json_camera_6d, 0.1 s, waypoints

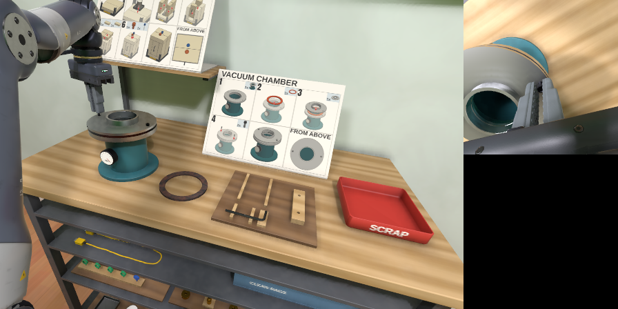R -372 -130 657, -9 88 47, -87 -30 39, 9. Base. Camera 405, 8 -87 -48
{"arm": {"position": [-0.372, -0.130, 0.657], "rotation": [-0.481, 0.379, -0.791, -0.872, -0.300, 0.387], "gripper": 0.009}, "base": [0.000, 0.000, 0.000]}

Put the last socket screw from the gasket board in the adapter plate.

{"arm": {"position": [-0.372, -0.122, 0.662], "rotation": [-0.489, 0.378, -0.786, -0.869, -0.291, 0.400], "gripper": 0.000}, "base": [0.000, 0.000, 0.000]}
